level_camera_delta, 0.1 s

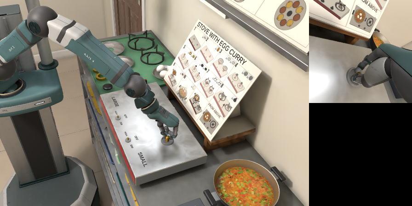R 50 802 791, 0 100 0, 94 0 -35, 0, tips 18 37 125, 19 57 125, 7 45 70. Base. Camera 887, 0 63 77, 100 0 0

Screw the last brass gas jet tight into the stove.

R500500499500500500500t501508496i498493496m500500500 B500500500
